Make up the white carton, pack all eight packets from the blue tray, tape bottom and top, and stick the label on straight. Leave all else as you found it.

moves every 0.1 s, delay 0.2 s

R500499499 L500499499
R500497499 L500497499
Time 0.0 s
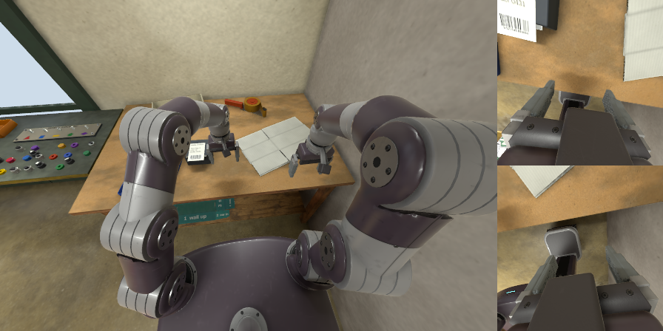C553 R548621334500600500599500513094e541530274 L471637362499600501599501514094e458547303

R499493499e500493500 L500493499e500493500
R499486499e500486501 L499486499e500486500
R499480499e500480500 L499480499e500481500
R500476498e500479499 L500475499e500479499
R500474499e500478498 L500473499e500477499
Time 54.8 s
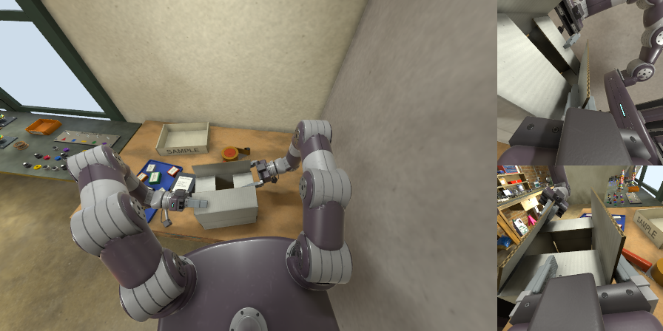C553 R489660353405527482480495598094e543580338 L456655320599515498511423437008e407579309

R499477507494502498500 L499502501
R492465501487505495500
R487459492481507492500 L500500499498500501500
R487464484481506492500
R490475481485505494500
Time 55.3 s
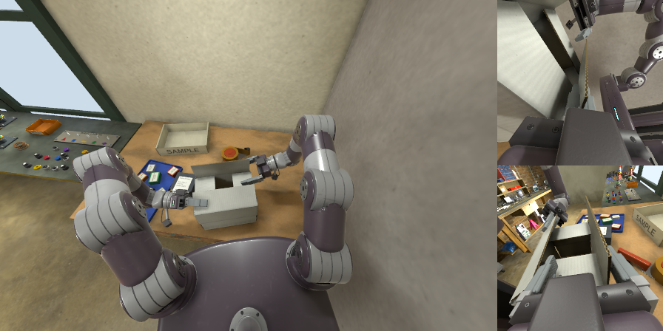C553 R485647353407531483487514598094e540566332 L455656321599513498510416446007e406582310

R496491479
R500505477497500500500
R502514477
R503518479
R509516486498497501500
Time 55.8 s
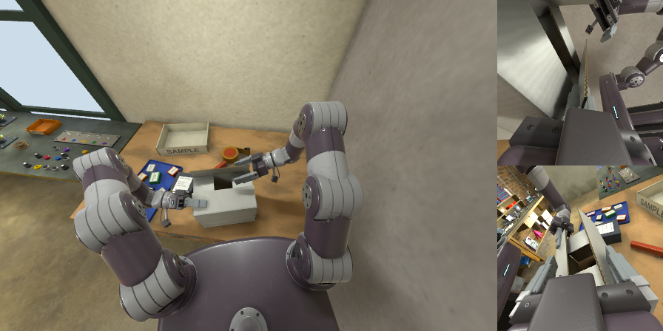C553 R484642345408535486496528596094e539559326 L455656320599513496509416447007e406582310

R516512492
R522510498497499500500
R523509501496500499500
R517507501
R508504500
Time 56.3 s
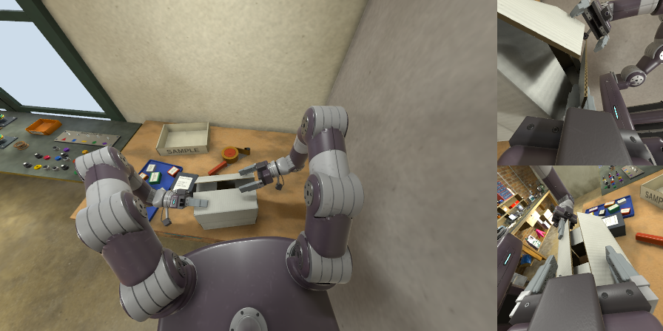C553 R491648342407534484494529595094e545564329 L456656321599514495509416446007e407582311

hold
L499499501
R503502498499500500500
R508505499496501505500
R514509501494503509500
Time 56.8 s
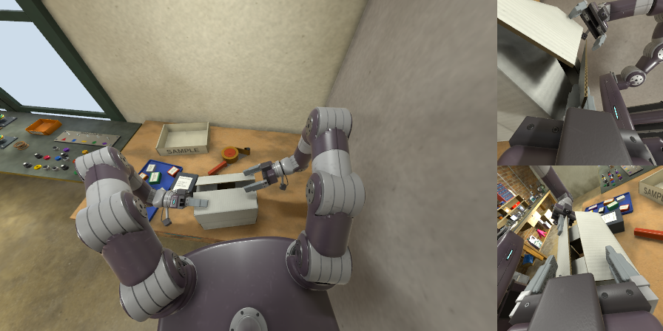C553 R493649342407534483494531595094e546564330 L456656321599513495509416447007e407582311

R515511502493503510500
R512511501493502511500 L499499501500497500516
R507511500493501510500 L500498500
R504511500494501509500 L500497499
R503510500496501505500
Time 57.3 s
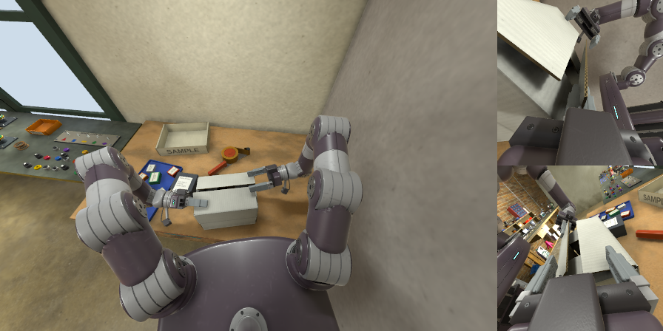C553 R498652344402512484490539592093e553579336 L455656321599513496509416446023e406582311

hold
R501506499
L500499500
L495498500
L488497499
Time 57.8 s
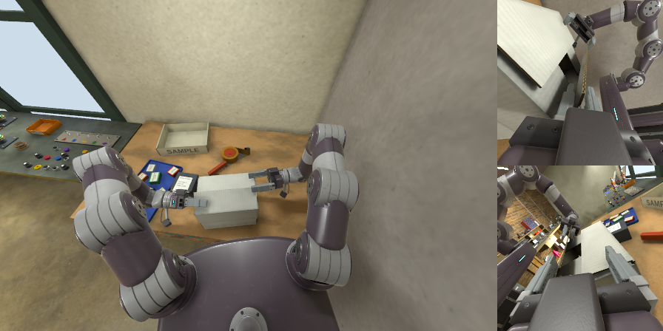C553 R499653344401505485488541590093e554583338 L455655321599513498510416447023e406581311

L478496500
L470494500
L464491500
R501506499501500498500 L464488500501500500500
R501508498507499499500 L467488504510500502500
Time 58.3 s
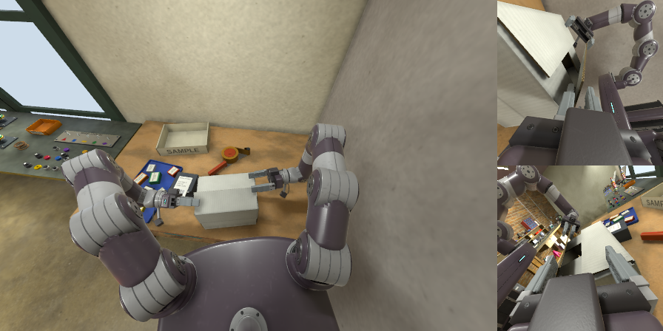C553 R499653344401505484488541590093e554583338 L442653321599513498510416447023e399581306

R502510496512499501500 L473490510522500505500
R502511496515499502500 L481497519534502508500
R502512496516499501500 L487506526543503510500
R502512496515499500500 L490510529546505512500
R502513496514499500500 L492512530546506514522
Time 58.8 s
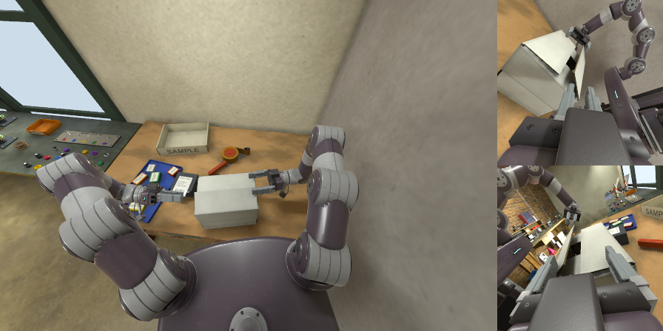C553 R499655343401504484486524596093e555586338 L429650327597522503515444419023e396578303

R502513497514499500500 L494513531547507515500
R502513497513499500500 L496514532546509516500
R501510497508499499500 L499515532545511518500
L502517533544512519500
L505519534543513521500
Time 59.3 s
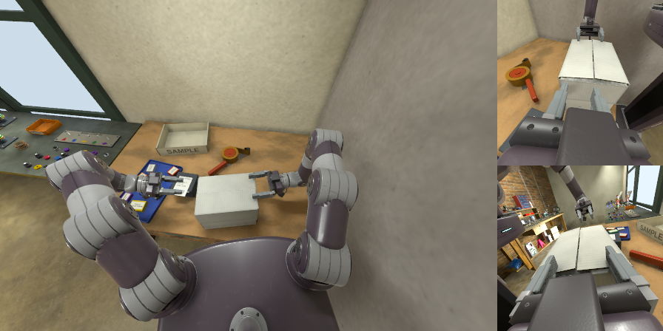C553 R500659342401503485485500599094e555589338 L425658345590541517501536407045e400579306

L508520535542515522500
L511522536541516523500
L514524537540518524500
L517526537538519525500
L520527538536520526500
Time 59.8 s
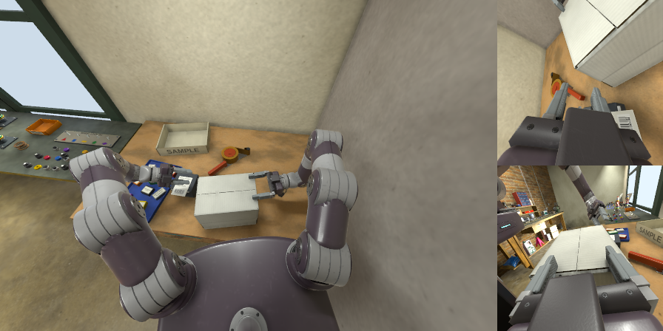C553 R500659342401503484484500599094e555589338 L429669365577556529455581463045e408583312

L523529539534522527500
L526530540534523528500
L528531540532524529500
L529531540530525530500
L530531540528525530500
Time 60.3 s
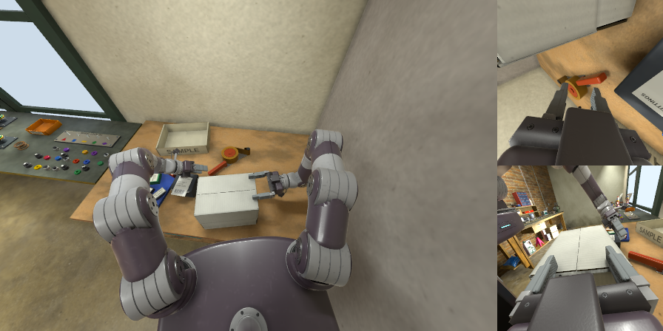C553 R500659341401503484484500599094e555589338 L440683384563568539422555530045e422594321

L529530536524523528500
R501505499 L519519523516515518500
L506506507506505507500
hold
hold
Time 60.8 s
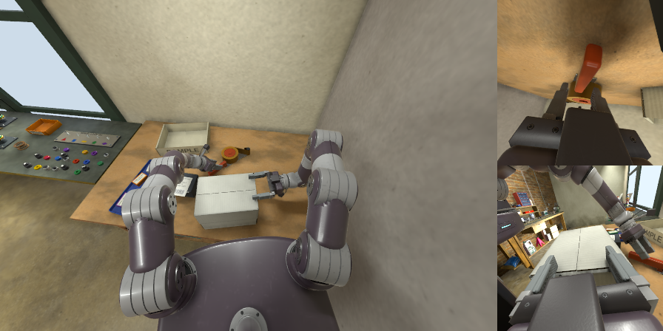C553 R500659341401503484484500599094e555589338 L452697401547575546430500571045e433606325

hold
hold
L501500500
hold
hold
hold
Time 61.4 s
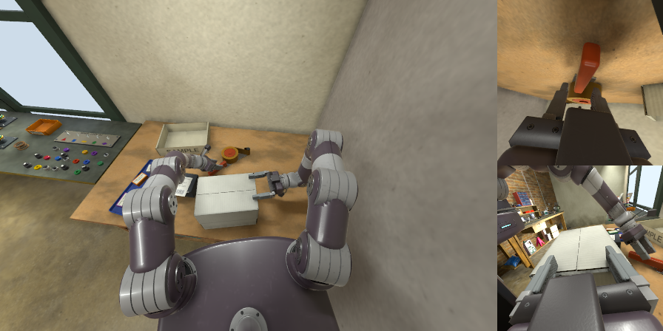C553 R500659341401504484484500599094e555589338 L452697402547575547429500571045e434606325

L504507503
L509515507501501500500
L511517509
L510515508
L509514508
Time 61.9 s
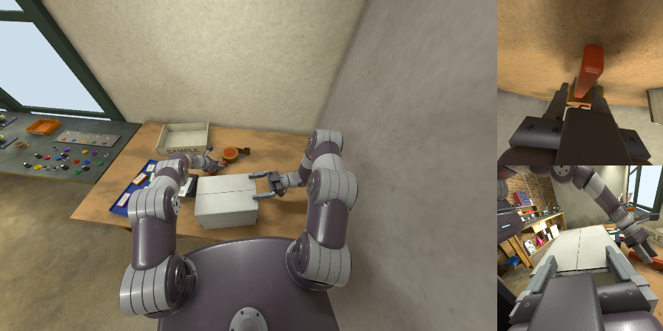C553 R500659341401504484484500599094e555589338 L455702404547575547430500571045e436613327

L509513508
L505508505
L501502501
hold
L500499499500500499460
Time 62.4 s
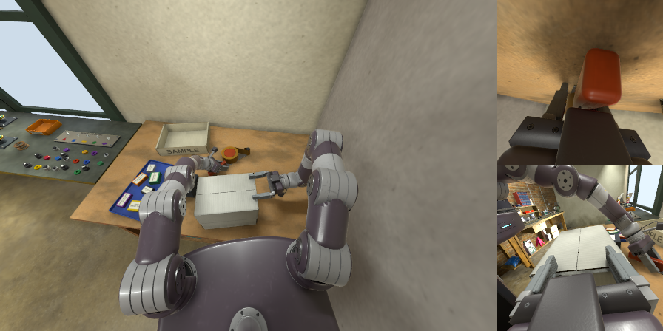C553 R500659341401504484484500599094e555589338 L458708408547575547430500571045e438620328

L500499499500500499460
L500499499500500500463
hold
hold
hold
hold
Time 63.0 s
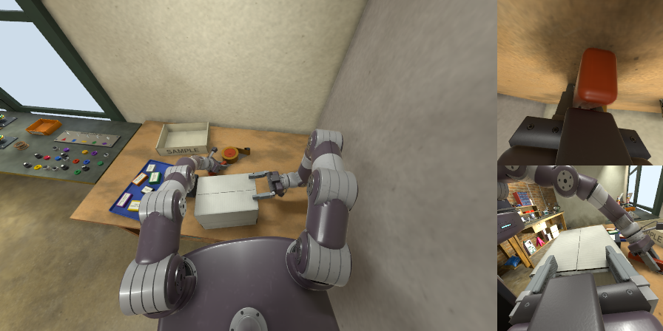C553 R500659341401504484484500599094e555589338 L458707407548574547430500571026e438621328

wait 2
L500495499
L500489499
L500481501
L500475501
L499471500
L499471500
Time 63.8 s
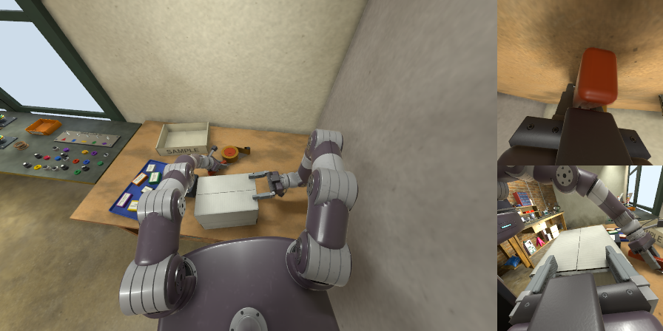C553 R500659341401504484484500599094e555589338 L458703407547575546430500571026e438614328

L500481500
L500492500
hold
hold
L500497500502500499500
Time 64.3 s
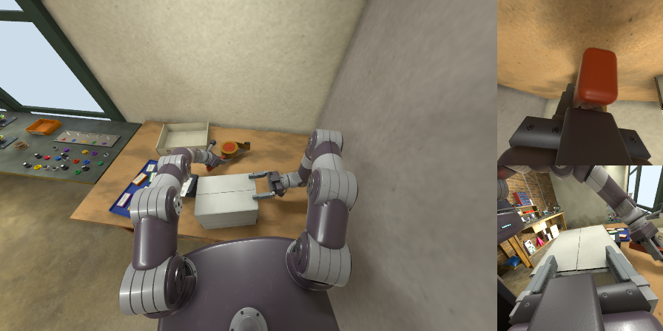C553 R500659341401504484484500599094e555589338 L458694407547575546430501571026e438606328

hold
L501485495497492494500
L502462487490477486500
L503444481485467480500
L504440478483465476500
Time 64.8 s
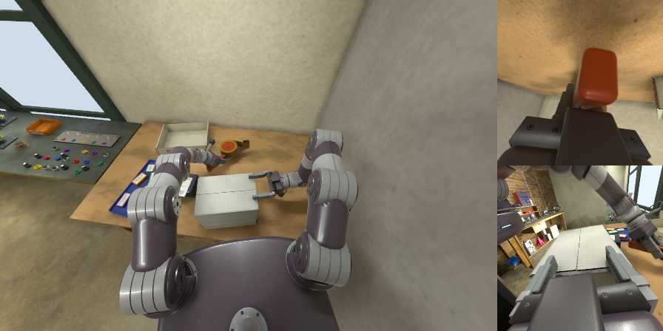C553 R500659341401504484484500599094e555589337 L459687405546574549420512559026e438598325

L505442478483466475500
L505444479483466475500
L505444479483466474500
L505447479484467473500
L504449479485467473500
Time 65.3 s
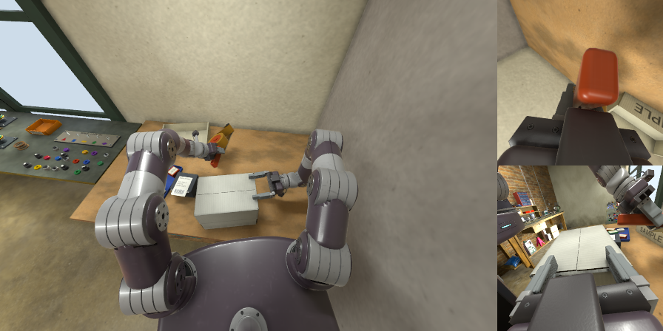C553 R500659341401504484484500599094e555589338 L461657393543571556420558488026e441566313

L504452479485467473500
L504454480486467472500
L504457480486467471500
L504461479486467471500
L504464479486468471500
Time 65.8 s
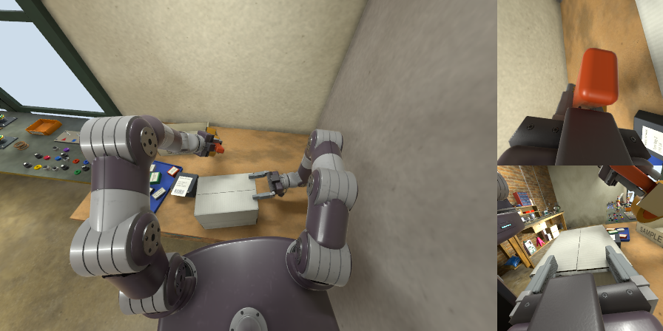C553 R500659342401504484484500599094e555589338 L463632382541567562483573434026e443546297

L504466479487468470500
L504469479487468470500
L504473479487468469500
L503476479487469469500
L503478479488469468500
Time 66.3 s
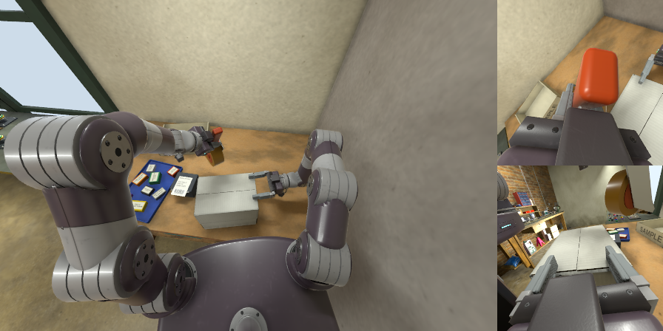C553 R500659342401504484484500599094e555589338 L465616371537562569560540431026e446534280

L504480479488470468500
L504483478488470467500
L504485478488470466500
L503486478488471466500
L503487478488472466500
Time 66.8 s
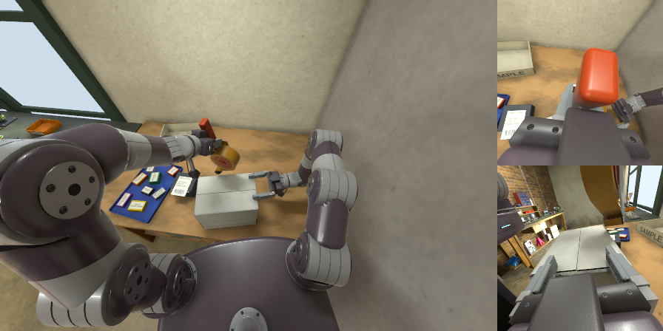C553 R500659342401504484484500599094e555589339 L467606359533556576594471481026e447529264

L503490483491477472500
L502496491496489486500
hold
hold
L500498500500500499500
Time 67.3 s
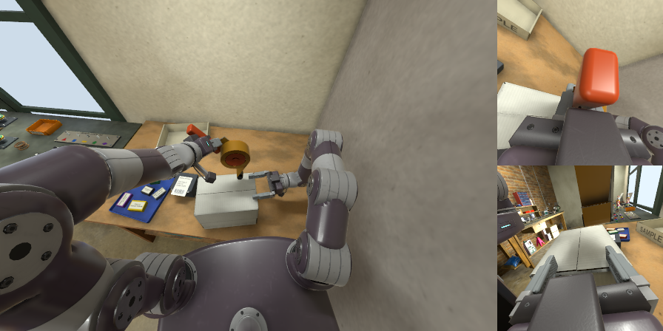C553 R500659342401504484484500599094e555589339 L468603353531554578582443508026e447528255

hold
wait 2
L500499499
R501505499
R502505500 B499501500
R503505502 B498503500
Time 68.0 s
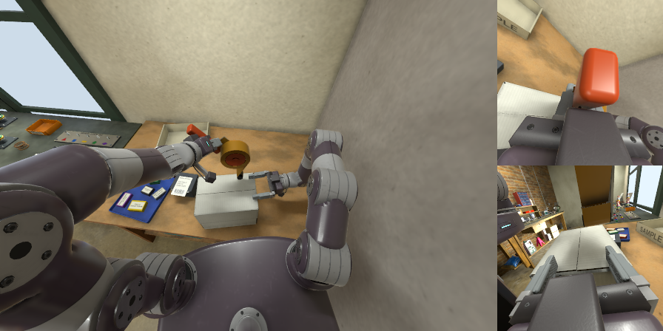C553 R500659342401504484484500599094e555589339 L468603353531554578582443508026e447528255

R505505503 B497505500
R507505504 B495507500
R507505506 B494509500
R508505507 B493511499
R509505508 B492511499
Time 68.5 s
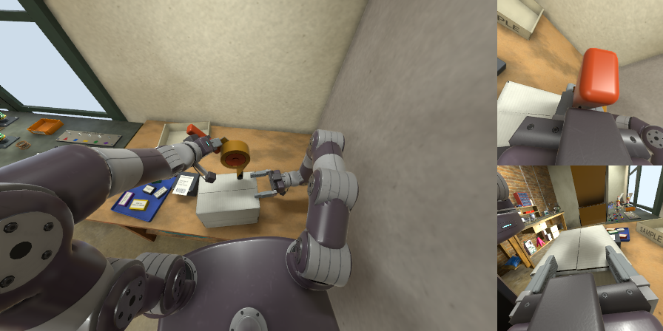C553 R503659345401503484484500599094e557590339 L468603353531555578582443508026e447528256

R510505509 B492512500
R511505510 B491513500
R511505510 B491513500
R511505509 B492512500
R510505508 L500498499500500499500 B493511499
